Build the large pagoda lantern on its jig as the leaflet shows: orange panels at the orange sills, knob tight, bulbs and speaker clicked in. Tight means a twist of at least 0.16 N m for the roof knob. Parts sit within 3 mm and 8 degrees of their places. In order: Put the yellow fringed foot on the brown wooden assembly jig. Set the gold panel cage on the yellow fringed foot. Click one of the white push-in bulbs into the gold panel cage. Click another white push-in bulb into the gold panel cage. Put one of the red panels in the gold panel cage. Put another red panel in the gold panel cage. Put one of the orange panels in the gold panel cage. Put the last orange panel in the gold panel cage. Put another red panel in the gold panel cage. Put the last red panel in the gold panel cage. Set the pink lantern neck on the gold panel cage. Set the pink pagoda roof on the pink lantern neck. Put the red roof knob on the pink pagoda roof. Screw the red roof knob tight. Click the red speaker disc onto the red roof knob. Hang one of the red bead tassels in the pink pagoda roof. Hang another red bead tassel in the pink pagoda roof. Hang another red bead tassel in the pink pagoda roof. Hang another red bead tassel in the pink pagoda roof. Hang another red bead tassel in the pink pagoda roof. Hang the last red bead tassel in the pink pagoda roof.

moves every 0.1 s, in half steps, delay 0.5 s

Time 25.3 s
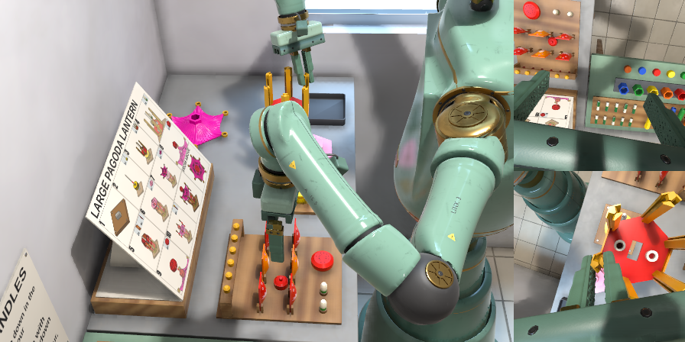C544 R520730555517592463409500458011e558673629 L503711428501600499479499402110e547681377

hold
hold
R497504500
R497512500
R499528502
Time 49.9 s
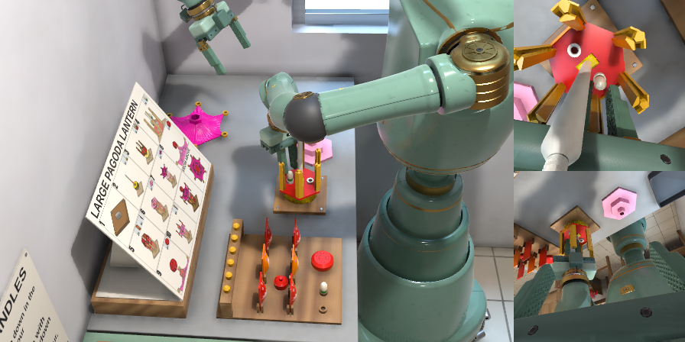C544 R477732585547585475548500588110e510679640 L508783540509599486415500447017e516695484

L468480420498506499500
L461510405500508500500
L458526400500508500500
L458528400500508500500
L459528401500508500505
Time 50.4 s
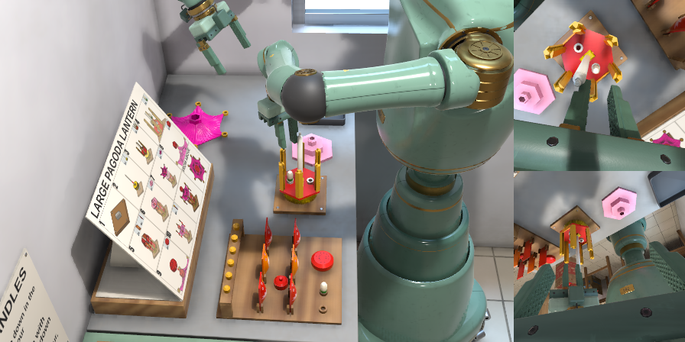C544 R477732585547585475548500588110e510679640 L507762538508599487415500448021e515679479

L461530400499508502504
L463530397499508502500
L472532398499508502500
L496532399499508502500
L525532404499508502503
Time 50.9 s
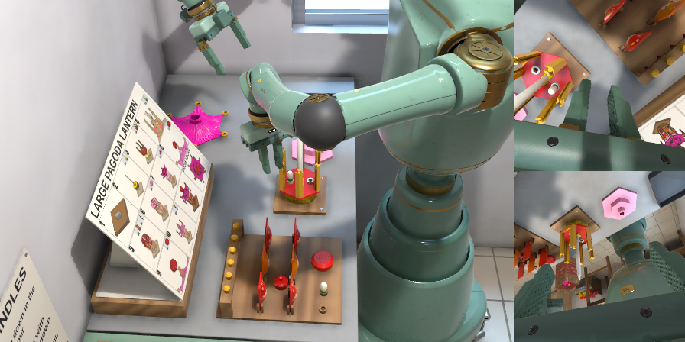C544 R477732585547585475548500588110e510679640 L497763515508599486412501453021e521681460

L557530418499508502500
L578528434500508500500
L592524445500508500500
L596524450500508500503
L596526453498508499500
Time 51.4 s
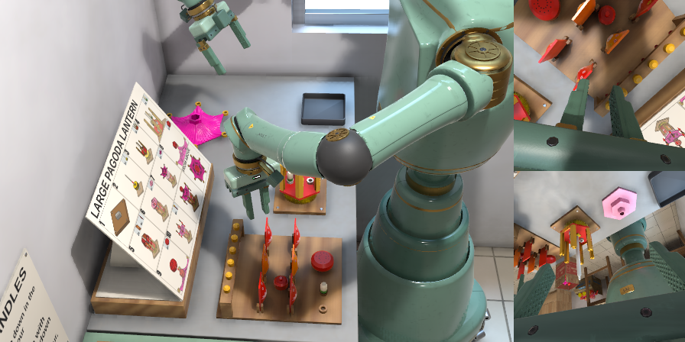C544 R477732585547585475548500588110e510679640 L490771488507599486408500460025e530687445

L592534455498508499500
L564546468
L536554482500502500500
L515538494
L504514498
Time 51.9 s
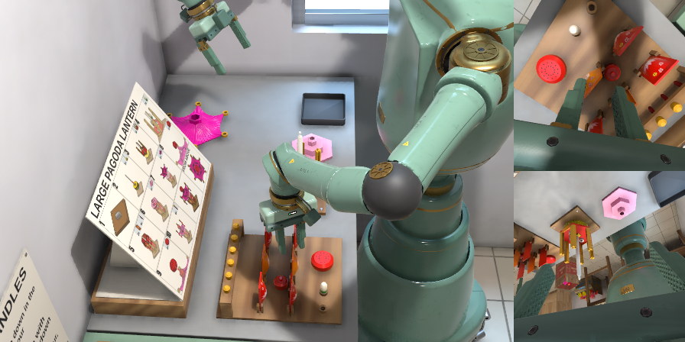C544 R477732585547585475548500588110e510679640 L510778471505599486406500467031e548690428

hold
hold
L500522500
L499546502e479518514
L499554502
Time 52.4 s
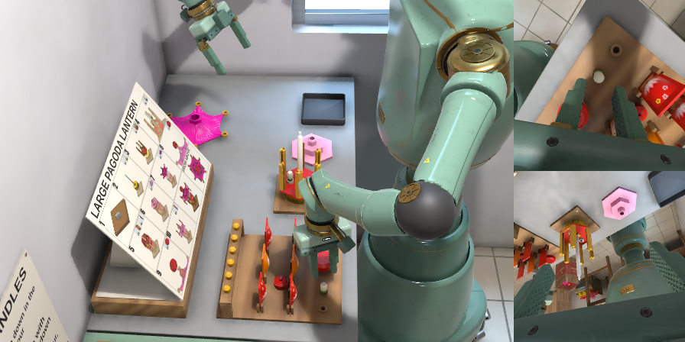C544 R477732585547585475548500588110e510679640 L524788464504599485404500471031e558695423

L500542500
L503524500500500500500
hold
hold
L500500500500500500469
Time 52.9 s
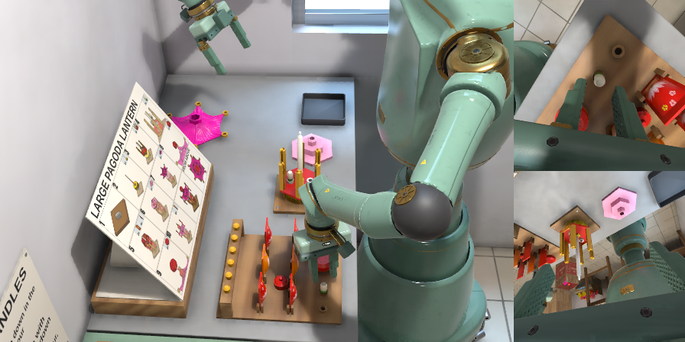C544 R477732585547585475548500588110e510680640 L524794464505599485404500471031e556697424

hold
hold
L502498501
hold
hold
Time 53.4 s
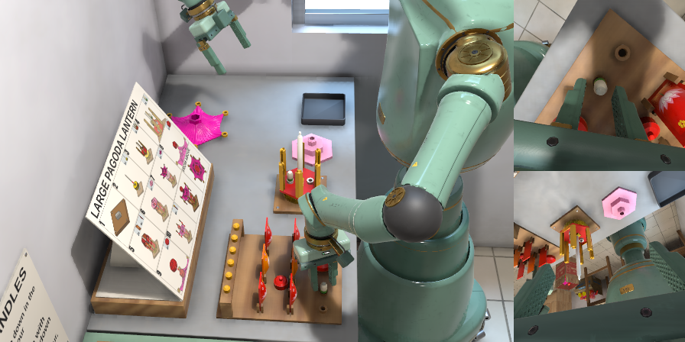C544 R477732585547585475548500588110e510680640 L524800464505599485404500471031e554699426

hold
L500476503
L501454508500504500500
L501448528500512500500
L500454553500522500500
L498456579498532499500
L497454596498538499500
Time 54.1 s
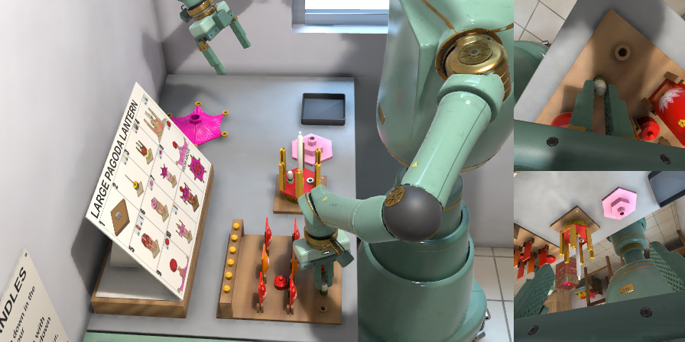C544 R477732585547585475548500588110e510680640 L524800464505599485404500471014e554699426

L497450606500542500500
L499450607500544500500
L499452607501544498500
L499452607501542498500
L499450607500542500500
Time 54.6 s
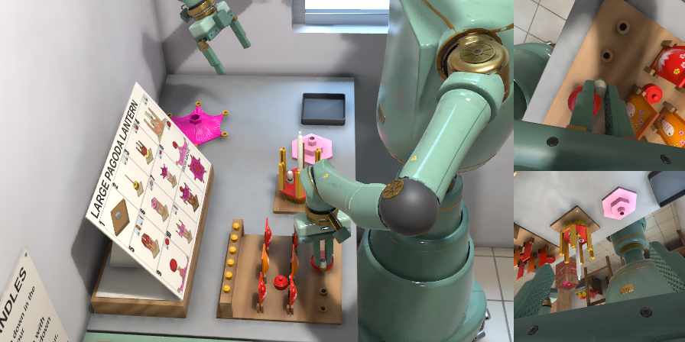C544 R477732585547585475548500588110e510680640 L524788474502599484401500485014e550696427

L499450607500544500500
L499450607500544500500
L499450607500542500500
L500454606501542498500
L499466597501538498500
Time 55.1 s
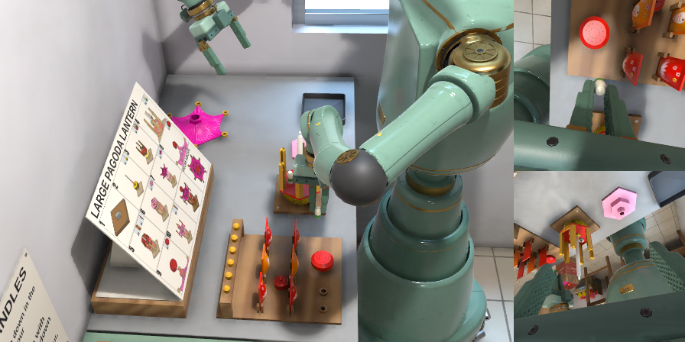C544 R477732585547585475548499588110e510680640 L523775502497599485403500523014e532693443

L500498570500528500500
L500528540500516500500
L501528516
L500512503502502501500
hold
